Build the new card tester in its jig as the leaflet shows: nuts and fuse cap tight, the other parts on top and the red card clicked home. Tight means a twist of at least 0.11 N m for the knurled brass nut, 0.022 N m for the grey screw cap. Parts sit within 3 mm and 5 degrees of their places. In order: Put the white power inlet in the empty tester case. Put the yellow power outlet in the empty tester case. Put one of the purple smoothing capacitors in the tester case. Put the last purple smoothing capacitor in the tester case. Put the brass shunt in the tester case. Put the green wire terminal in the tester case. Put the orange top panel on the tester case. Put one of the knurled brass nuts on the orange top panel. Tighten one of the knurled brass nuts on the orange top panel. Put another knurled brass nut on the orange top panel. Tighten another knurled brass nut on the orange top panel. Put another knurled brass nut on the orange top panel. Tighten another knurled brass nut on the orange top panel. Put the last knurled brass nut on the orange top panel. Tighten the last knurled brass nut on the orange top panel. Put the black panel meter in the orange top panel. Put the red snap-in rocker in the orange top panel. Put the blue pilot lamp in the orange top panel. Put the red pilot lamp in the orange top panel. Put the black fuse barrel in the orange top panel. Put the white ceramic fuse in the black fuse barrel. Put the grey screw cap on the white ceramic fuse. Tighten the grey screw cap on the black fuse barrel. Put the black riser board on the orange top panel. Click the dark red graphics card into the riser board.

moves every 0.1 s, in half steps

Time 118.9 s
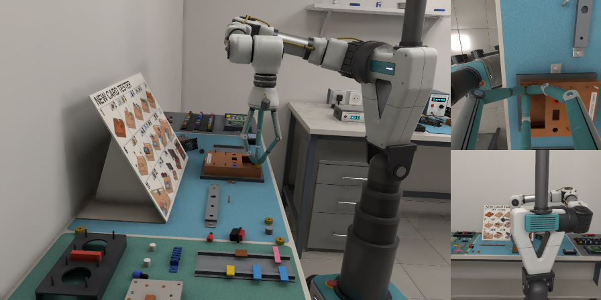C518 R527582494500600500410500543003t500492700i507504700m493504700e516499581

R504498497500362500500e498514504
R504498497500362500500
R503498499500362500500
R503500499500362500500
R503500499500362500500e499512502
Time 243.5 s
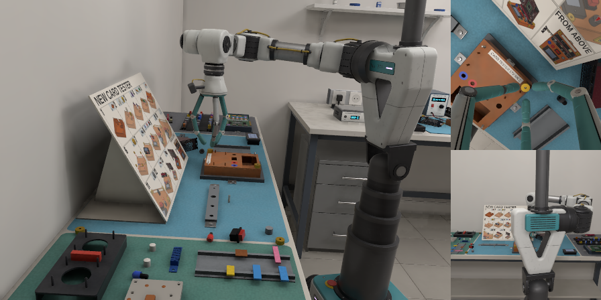C518 R492580522500600500474500596026t500481699i517509700m484510699e521511606

R502464496
R502454496
R503458499
R503472499
hold
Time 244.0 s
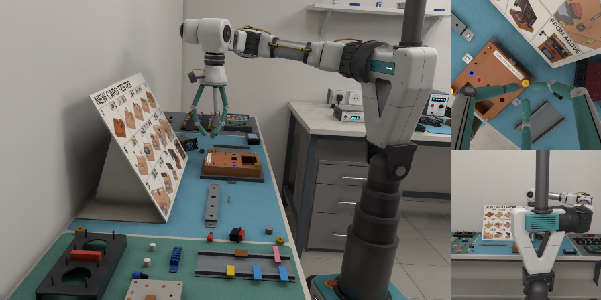C518 R492573522500600499474501596026t500481699i517509700m484510699e521508606

hold
hold
hold
B501505500
B503513500
B505524500
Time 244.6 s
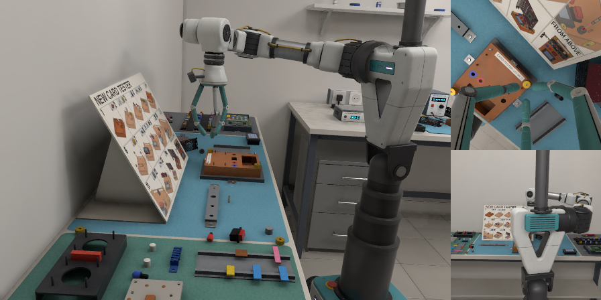C518 R492573521500600499474501596026t500481699i517509700m484510699e521508603

B507533500
B508542499
B510550499
B512556499
B513561499
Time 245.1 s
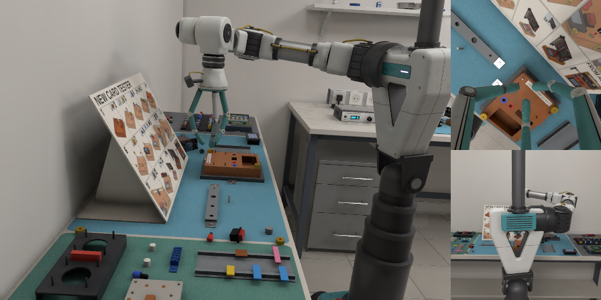C518 R492573493500600500474500596026t500481699i517509700m484510699e521507579

B513565499
B514569500
B515571500
B515571499
B514569499
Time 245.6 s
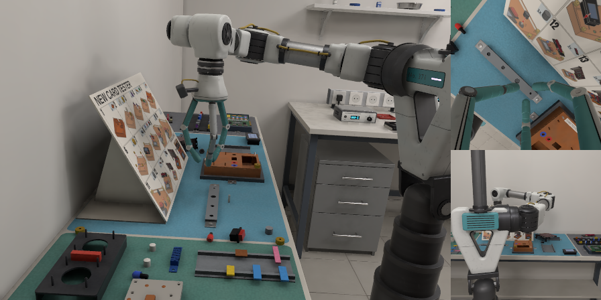C518 R493573457500600500474500597026t500481699i517509700m484510699e521507544

B514567500
B513563500
B512558499
B511552499
B510545500
